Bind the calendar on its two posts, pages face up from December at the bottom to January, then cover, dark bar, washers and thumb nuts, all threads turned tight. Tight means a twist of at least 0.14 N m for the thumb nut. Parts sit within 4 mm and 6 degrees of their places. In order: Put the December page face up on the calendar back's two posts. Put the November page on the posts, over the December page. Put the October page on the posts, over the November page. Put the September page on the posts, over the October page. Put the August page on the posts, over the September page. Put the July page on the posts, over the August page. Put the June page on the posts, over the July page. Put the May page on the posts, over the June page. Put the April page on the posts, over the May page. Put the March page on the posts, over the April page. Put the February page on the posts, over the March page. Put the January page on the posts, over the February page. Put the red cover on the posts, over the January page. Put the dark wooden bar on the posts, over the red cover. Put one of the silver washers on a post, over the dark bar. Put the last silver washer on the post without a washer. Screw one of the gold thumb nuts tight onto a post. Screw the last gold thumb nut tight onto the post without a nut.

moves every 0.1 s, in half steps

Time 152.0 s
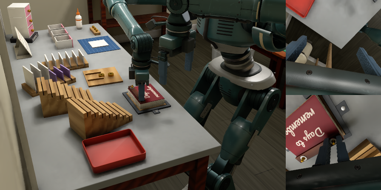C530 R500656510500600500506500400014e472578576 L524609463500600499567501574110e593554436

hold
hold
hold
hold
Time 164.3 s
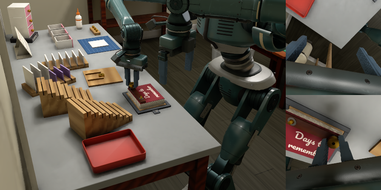C530 R491653530501600500416500554023e468579599 L524608464500600499567501574110e593554436

R496506499497618501500
R496506499499618504500
R496506499499618502500e499502502
R496506499499616502500
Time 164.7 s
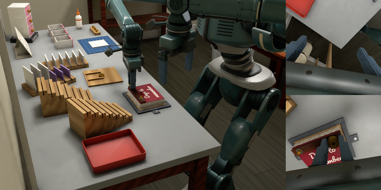C530 R490653530501600500483500599023e468579600 L524609464500600499567501574110e594554436

R496506501499616502500
R497506501499618502500
R497506501499612502500e499500502
R497506501499580502500
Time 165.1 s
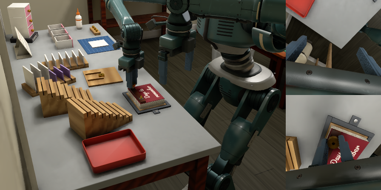C530 R491653530501600500558500581023e468580600 L524608463500600499567501574110e594554436

R497506501499544502500
R497506501499526502500
R497506501499522502500
R497506501500522500500
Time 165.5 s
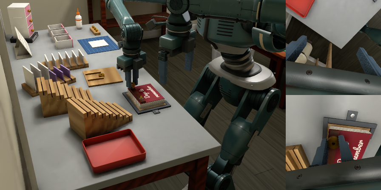C530 R491654530500600500573500569023e468579600 L524609463500600499567501574110e593554436

R497506501500520500500
R497506501502520501500
R497506501502522501500
R497506501499522502500
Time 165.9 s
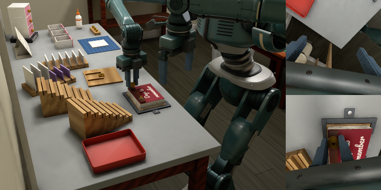C530 R491654530500600500582500557023e468580600 L524609463500600499567501574110e594554436

R501506498500518500500e497526503
R503506497500518500500e502588513
R497506501500498500510e507606519
R497506503500448500508e507564513
